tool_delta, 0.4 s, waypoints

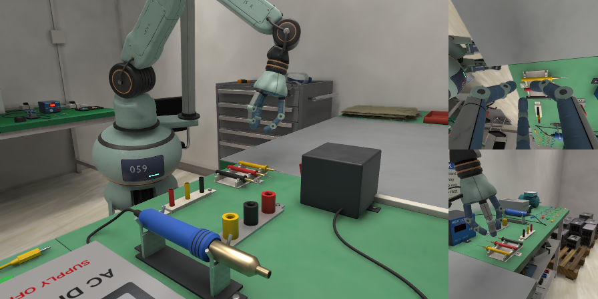R 95 164 865, -29 95 -7, 18 -2 -98, 28, tips 0 -22 147, 19 11 147, -19 11 147. Base. Camera 288, -1 26 97, 100 3 0

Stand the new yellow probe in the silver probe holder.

R493534521499493550501t500499500i500500501m500500501
